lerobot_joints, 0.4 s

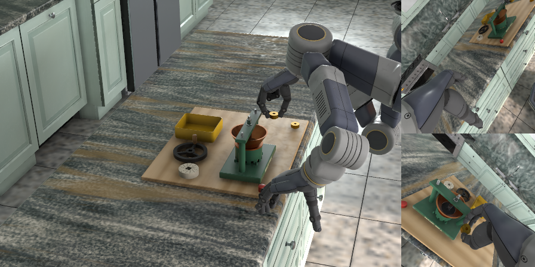R joints 3 13 20 121 9 -99 -18, 429 -287 1033, 0 1 -100, 100 -4 0, 20, tips 15 30 124, 24 65 125, 6 64 125, -10 43 56, -22 42 51. L joints -21 100 102 122 -66 -101 -135, 369 290 1084, 0 0 -100, -82 57 0, 96, tips 15 12 123, 21 -105 124, 4 -106 125, -13 -107 122, -28 -104 102. Torso joints 696. Base. Camera 384 1392 1865, 14 -87 -47, -99 -14 -3
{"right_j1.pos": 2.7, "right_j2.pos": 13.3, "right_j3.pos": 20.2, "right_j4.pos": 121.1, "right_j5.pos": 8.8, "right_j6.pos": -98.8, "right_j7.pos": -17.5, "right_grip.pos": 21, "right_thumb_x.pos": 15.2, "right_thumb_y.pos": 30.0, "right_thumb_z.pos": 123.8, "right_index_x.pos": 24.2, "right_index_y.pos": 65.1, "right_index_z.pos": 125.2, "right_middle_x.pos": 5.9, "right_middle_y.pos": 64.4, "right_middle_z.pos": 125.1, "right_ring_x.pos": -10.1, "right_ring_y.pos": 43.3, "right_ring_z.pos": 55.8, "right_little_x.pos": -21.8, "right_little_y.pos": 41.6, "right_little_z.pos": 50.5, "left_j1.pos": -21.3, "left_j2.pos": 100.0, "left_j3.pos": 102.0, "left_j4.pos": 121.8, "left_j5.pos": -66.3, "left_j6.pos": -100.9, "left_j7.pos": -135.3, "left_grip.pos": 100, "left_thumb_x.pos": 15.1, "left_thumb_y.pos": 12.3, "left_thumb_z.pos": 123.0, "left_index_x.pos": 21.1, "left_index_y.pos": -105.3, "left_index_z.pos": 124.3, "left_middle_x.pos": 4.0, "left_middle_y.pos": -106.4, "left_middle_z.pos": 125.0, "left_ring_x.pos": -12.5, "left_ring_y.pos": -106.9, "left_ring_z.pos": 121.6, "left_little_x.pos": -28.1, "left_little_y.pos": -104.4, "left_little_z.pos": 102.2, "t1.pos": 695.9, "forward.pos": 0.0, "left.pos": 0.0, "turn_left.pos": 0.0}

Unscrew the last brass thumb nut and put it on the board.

{"right_j1.pos": 7.0, "right_j2.pos": -0.6, "right_j3.pos": 25.0, "right_j4.pos": 116.6, "right_j5.pos": 13.7, "right_j6.pos": -81.5, "right_j7.pos": -20.2, "right_grip.pos": 5, "right_thumb_x.pos": 16.2, "right_thumb_y.pos": 38.1, "right_thumb_z.pos": 121.8, "right_index_x.pos": 23.1, "right_index_y.pos": 59.5, "right_index_z.pos": 123.3, "right_middle_x.pos": 5.9, "right_middle_y.pos": 59.8, "right_middle_z.pos": 123.1, "right_ring_x.pos": -10.3, "right_ring_y.pos": 43.6, "right_ring_z.pos": 55.6, "right_little_x.pos": -21.2, "right_little_y.pos": 41.2, "right_little_z.pos": 51.2, "left_j1.pos": -21.3, "left_j2.pos": 100.0, "left_j3.pos": 102.0, "left_j4.pos": 121.8, "left_j5.pos": -66.2, "left_j6.pos": -100.8, "left_j7.pos": -135.2, "left_grip.pos": 100, "left_thumb_x.pos": 15.1, "left_thumb_y.pos": 12.0, "left_thumb_z.pos": 123.1, "left_index_x.pos": 21.1, "left_index_y.pos": -105.7, "left_index_z.pos": 124.2, "left_middle_x.pos": 4.0, "left_middle_y.pos": -106.4, "left_middle_z.pos": 125.0, "left_ring_x.pos": -12.5, "left_ring_y.pos": -106.9, "left_ring_z.pos": 121.6, "left_little_x.pos": -28.1, "left_little_y.pos": -104.4, "left_little_z.pos": 102.2, "t1.pos": 695.9, "forward.pos": 0.0, "left.pos": -0.1, "turn_left.pos": 0.0}
